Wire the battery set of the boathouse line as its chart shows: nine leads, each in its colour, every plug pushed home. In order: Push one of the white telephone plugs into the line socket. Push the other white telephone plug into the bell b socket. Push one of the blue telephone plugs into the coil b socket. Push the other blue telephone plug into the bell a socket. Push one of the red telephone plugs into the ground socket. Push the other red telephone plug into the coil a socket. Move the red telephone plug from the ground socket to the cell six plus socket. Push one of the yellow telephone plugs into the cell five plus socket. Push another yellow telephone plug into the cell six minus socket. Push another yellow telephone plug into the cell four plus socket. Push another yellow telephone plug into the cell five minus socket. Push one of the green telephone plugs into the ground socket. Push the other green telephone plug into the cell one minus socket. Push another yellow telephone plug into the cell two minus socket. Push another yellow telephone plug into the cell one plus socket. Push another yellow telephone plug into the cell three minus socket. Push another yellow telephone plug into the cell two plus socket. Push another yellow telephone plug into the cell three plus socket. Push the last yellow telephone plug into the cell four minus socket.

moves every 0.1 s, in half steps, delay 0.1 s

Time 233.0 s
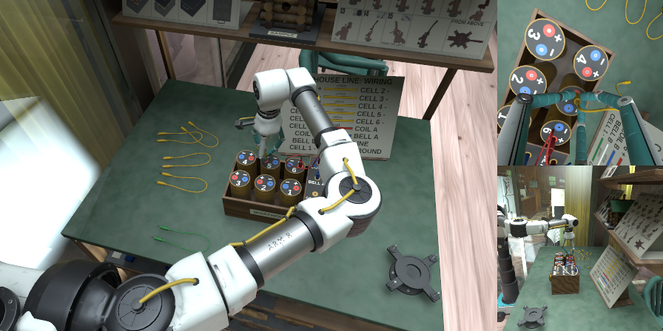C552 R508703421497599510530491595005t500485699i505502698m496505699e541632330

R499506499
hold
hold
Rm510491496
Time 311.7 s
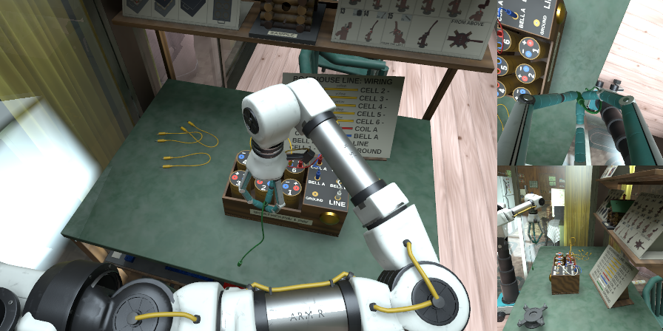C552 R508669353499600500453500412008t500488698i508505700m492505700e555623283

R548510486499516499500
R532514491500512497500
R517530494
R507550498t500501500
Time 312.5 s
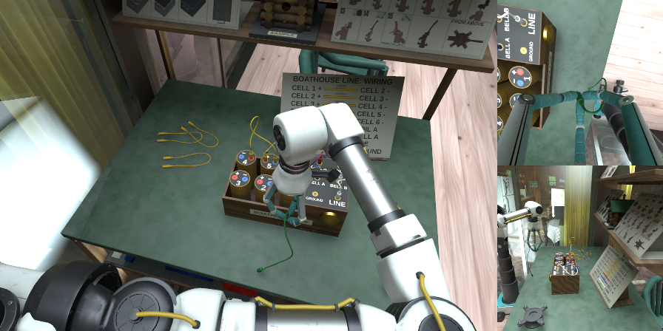C552 R520681352500600499442500418008t500488699i508505700m492505700e555626274

R538568559497500503500
R547556573492500506500
R556536589483500509500
R563518600478500512500e494500616
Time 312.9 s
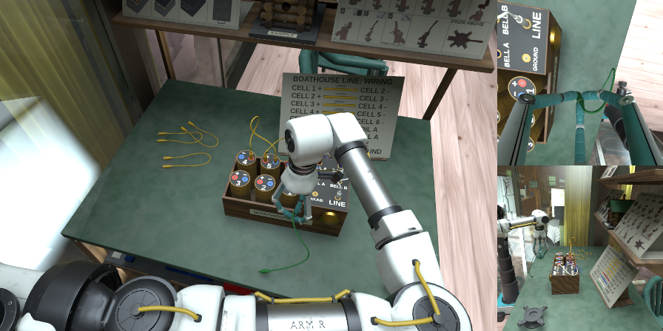C552 R526693361498600497443497418008t500488699i508505700m492505700e555627279

R566506606475500515500e485496632
R567502607475500515500e474492639
R561504593482500511500e470498622
R552508577
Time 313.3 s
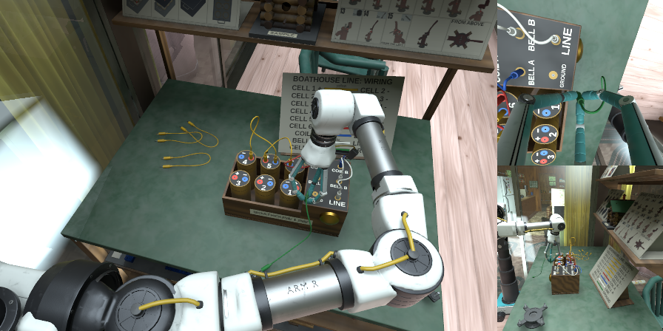C552 R537696377489598483444480420008t500488699i508505700m492505700e553627301

R530506547
R514502521
R502498504501500499500
R499498499
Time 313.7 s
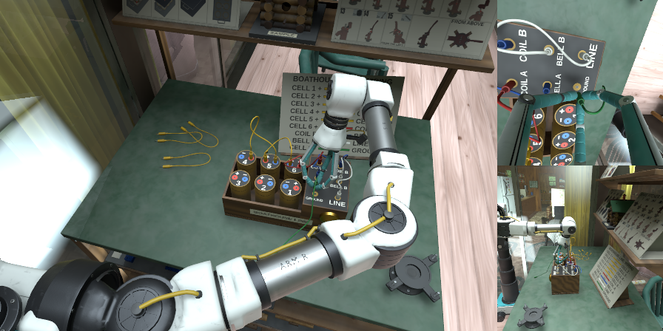C552 R543697387487597478444475421008t500488699i508505700m492505700e549627313

hold
hold
hold
hold
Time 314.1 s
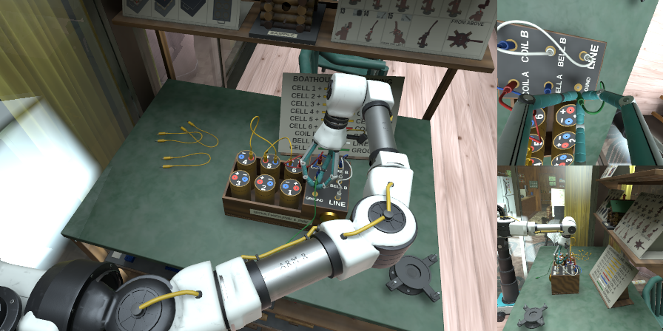C552 R544697388487597479444475421008t500488699i508505700m492505700e549627313

hold
hold
hold
hold
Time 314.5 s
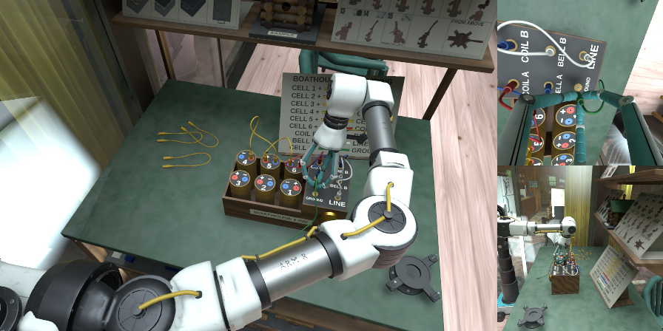C552 R544697388487597479444475421008t500488699i508505700m492505700e549627313

R501504493t500503499i485495494m516495494
R502510489500500503500t500504499
R502512489i484495494
R500512492i485496495m515496495
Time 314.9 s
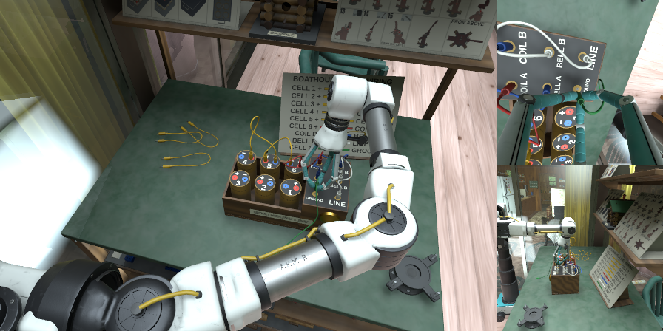C552 R544698387486597479444475421008t500488698i508505700m492505699e549628313

R498512496
R497514497
R497514497
R497516497
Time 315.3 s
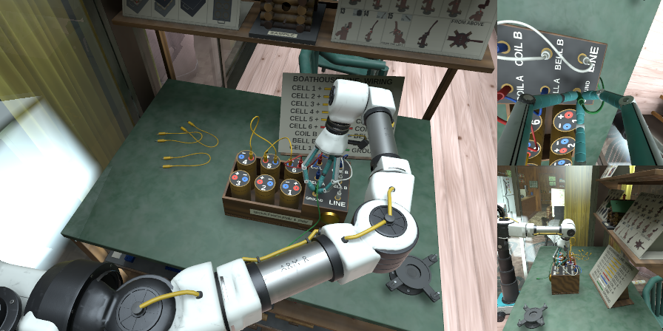C552 R544701386486597479445474421008t500489698i508505700m492505700e550629312

R499514499
R499516499
hold
hold
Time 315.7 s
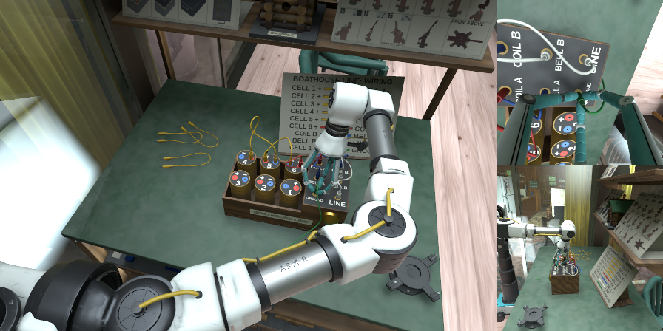C552 R544703386486597479445474421007t500489698i508505700m492506700e550629312

hold
Rt500505498i481493492m519493492
R500504497t500513495i472489487m527489487
Rt500517493i467486483m532486484
R498506496i467486483m532485484
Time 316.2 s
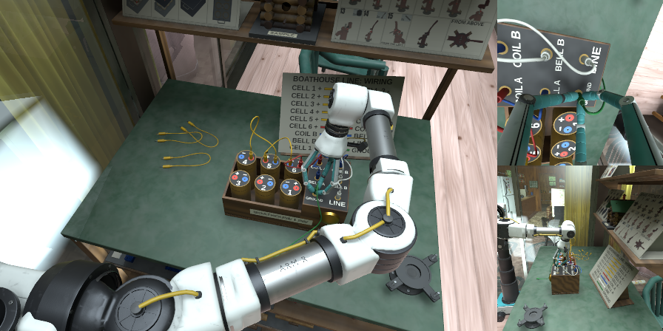C552 R544703386486597479445474421006t500490698i508506700m493506699e549629312

R498510496i467485483m532485484
R498514496t500515495i468486484m531485485
R500518497
R500522497
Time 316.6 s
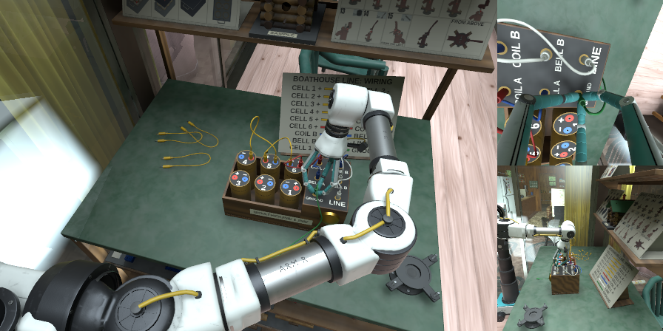C552 R544703386485597479445474421006t500492697i507506699m493507699e550630312

R500524497
R500524497
R501518496
hold
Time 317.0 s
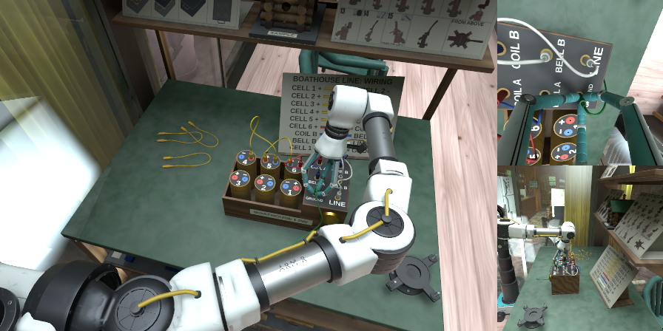C552 R544704386485597479445474421006t500492697i507507699m493507699e549630312

Rt500517493i471480484m529480484
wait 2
R501508496t500508497i485490494m515490494
R501500496t500501500i500501500m501500500
R501498496t500499500i501501500m500501500
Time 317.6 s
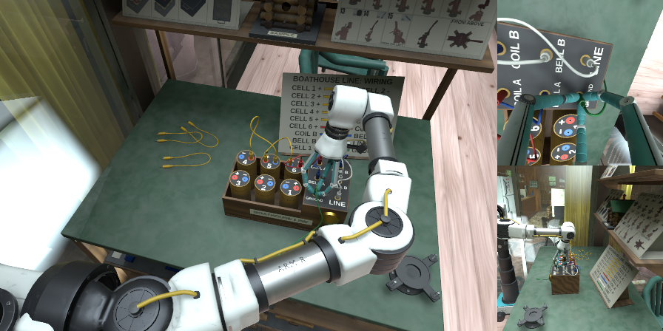C552 R544704386485597479445474421006t500492697i507506699m492507699e549630313

R500494494501500499500t500499500i501501500m500501500
R497468492508500494500t500498500i501500500m500500499
R494434492515500489500t500497500i502501500m499500499
R488392489526494483500t500497500i503501500m499501499
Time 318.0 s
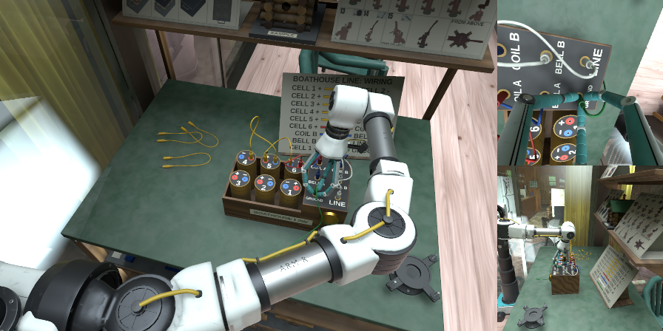C552 R545704386486597480444475421011t500490697i509508700m489509700e550630311

R482372481532482483500t500499500i502501500
R466388463528452490500t500498501i504501500m497501500
R451422447520422499500t500497502m497500500
R441464438507400507500t500496502i503500500m498499500
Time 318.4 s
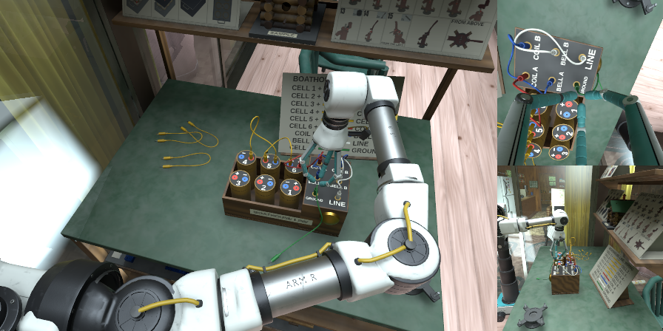C552 R543686385496600495451493413016t500487697i512509700m487510699e553625300

R438490435502390513500m499499500
R436504434499388516500i501499500e504502457
R436508434499388518500
R437508432501388520500t500499500
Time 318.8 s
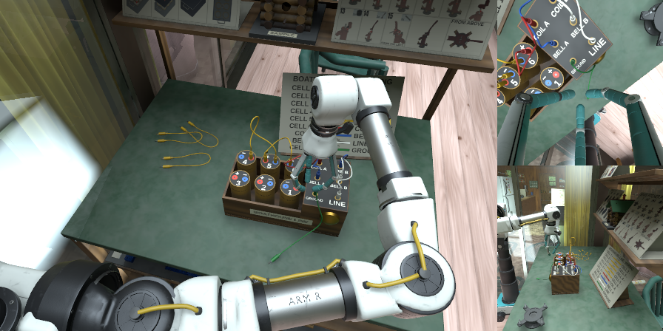C552 R534682374494600496509496400021t500484699i515509700m485509699e554625291

R436510434502388521500
R440512435504388522500
R441514438507388522500
R449524446510390525500
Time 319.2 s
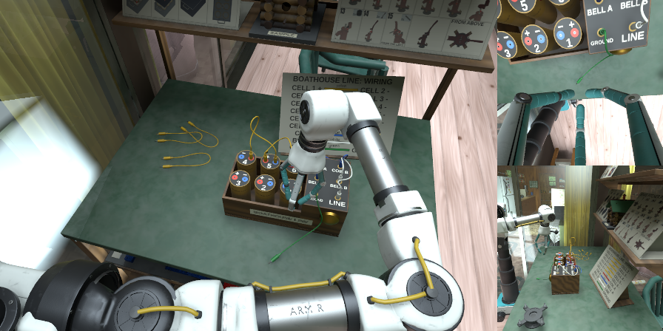C552 R523684363487599491567502426022t500483699i515509700m485509699e555626285

R457536455511390526500
R472550469513390528500
R481564480513390528500
R491582492517392529500
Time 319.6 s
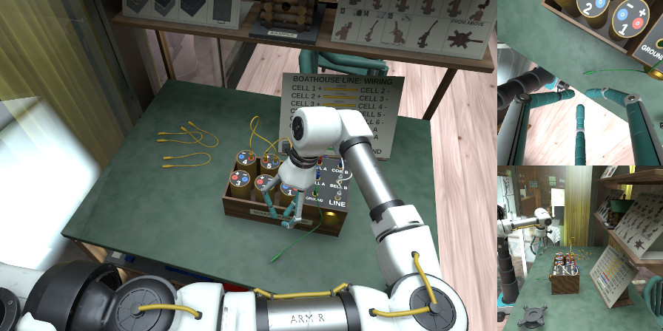C552 R516689355481597486597516481022t500483699i515509700m485509699e555628281

R497600497517396529500
R501622501517410526500
R504638501514430521500e501518517
R506648503509458514500
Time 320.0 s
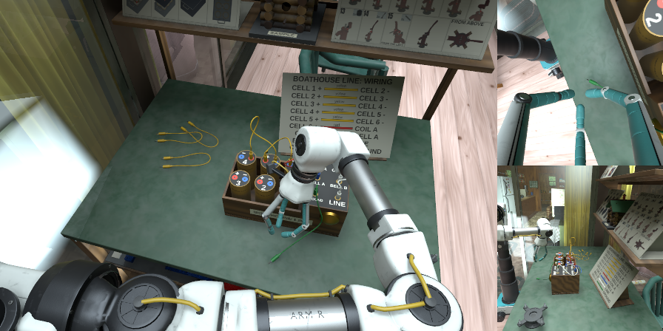C552 R515704354475595481586531540022t500483699i515509700m485509699e555631282

R506644503506480505500
R504624501
R500596500
R500558500
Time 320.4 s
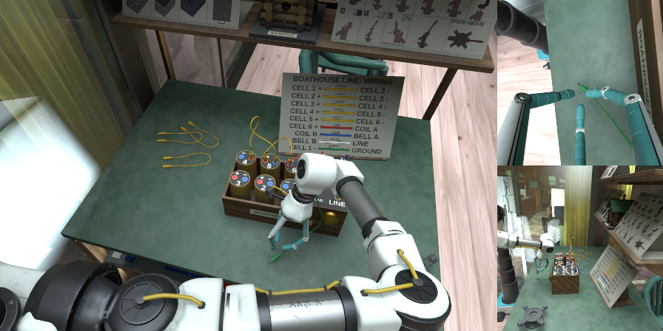C552 R516728354473594479575534556022t500483699i515509700m485509699e555635286

hold
hold
hold
hold
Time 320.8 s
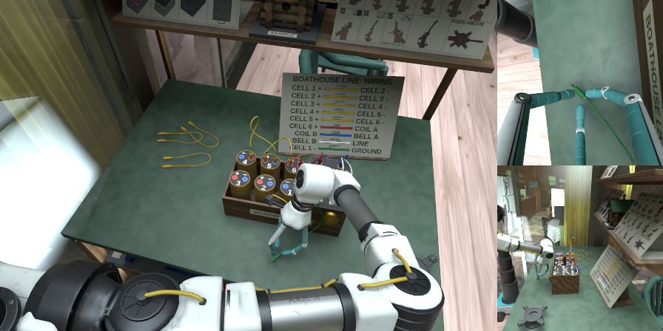C552 R516736355473594480576533556022t500483699i515509700m485509699e554636288

R491518492500508500500
R487536485500514500500
R485542484500514500500
R491534489
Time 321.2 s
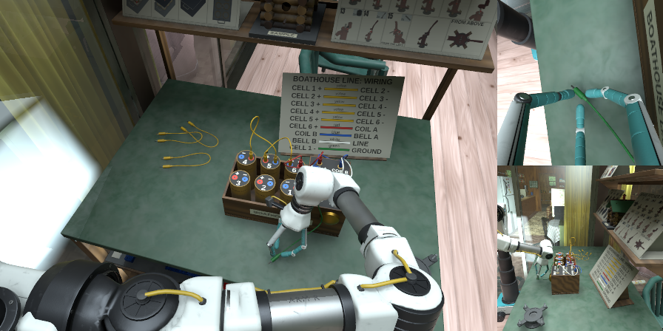C552 R515739354473594481577533554022t500483699i515509700m485509699e554637287

R496524496
R497520497
R497514500
hold
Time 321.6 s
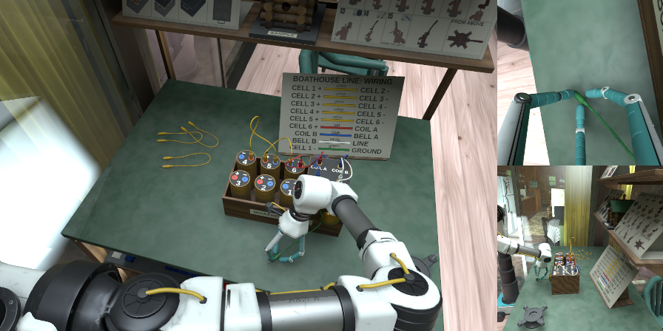C552 R514744353472594482579533551022t500483699i515509700m485509699e554638287

hold
Rt500501501
hold
Ri501501501m500501501
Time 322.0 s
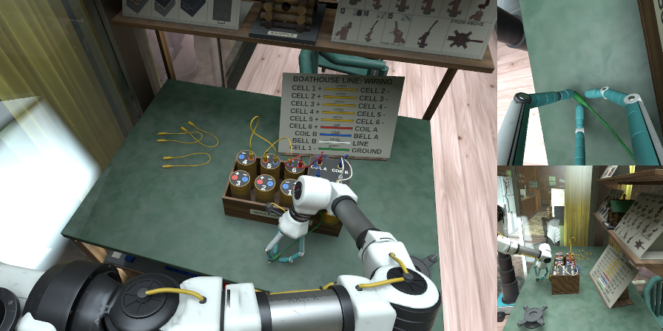C552 R514744353472594482579533551022t500482699i514508699m485508699e554638288

Ri496499501m504499501
hold
R498504496i496499501m504499501
Ri495499501m505499501
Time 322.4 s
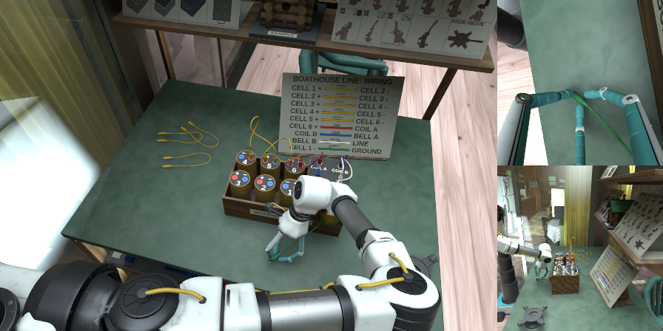C552 R514744353472594482579533551018t500482700i512507700m487507700e554638288

Ri495498500m505499500
Ri495498499m506499500
hold
hold
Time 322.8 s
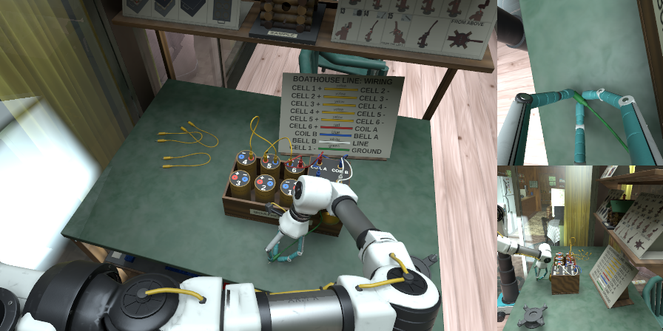C552 R514744353472594482579533551014t500482700i509505701m490506701e554638287

Ri502501499m503500500
Ri503503499
Ri503503499
Ri500501499
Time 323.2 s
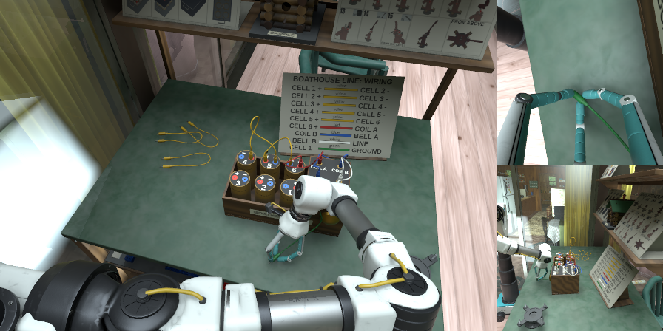C552 R514744353472594482579533551015t500482700i511506700m490506701e554638287

Ri498499500m502500500
Ri497498500
Rt500504499m503500500
Rt500506499i498498500
Rt500509498i498497499m502500500
Ri497496499
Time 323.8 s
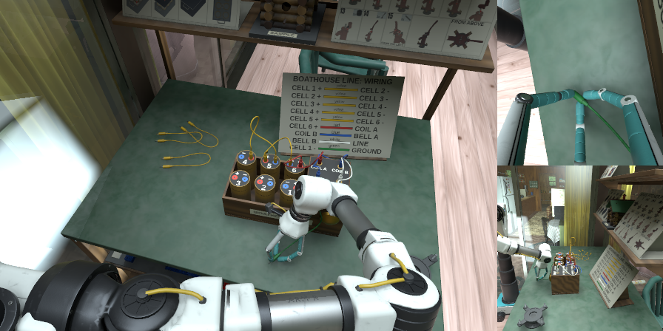C552 R514744353472594482579533551014t500483700i511506700m490506701e554638287

Rt500509497i496496498
Ri495496498
Ri494497498
Rt500505499i493498498m501500500
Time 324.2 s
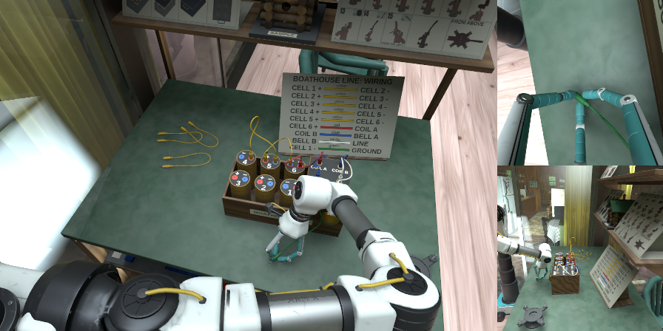C552 R514744353472594482579533551012t500486699i510505700m490506701e554638287

hold
hold
R488486492506508476500t500502499i495497498m508495497
R480470487512516451500t500506498i491495496m512493495
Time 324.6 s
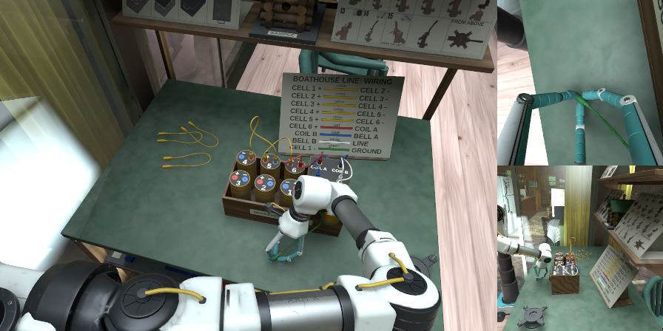C552 R514744353472594482579533551012t500486699i510505700m490506701e554638287

R472462483520524434500m512492495
R469464483524526430500m511494496
R471478487529528429500t500504499i490497497m511495496
R471490490532528429500
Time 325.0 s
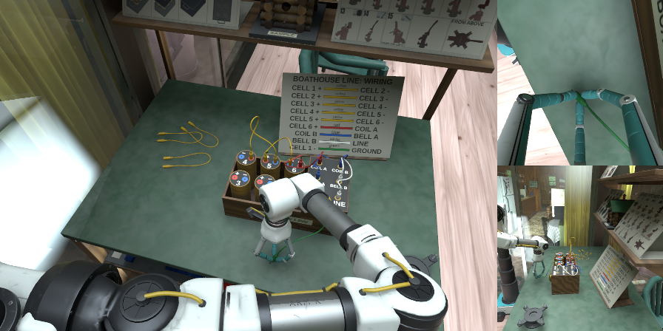C552 R513740351505600494591498542010t500487698i510504699m491505700e555636286

R473500489534528431500e483528598
R473504489535526435500
R481506494526518453500
R487508496516510474500
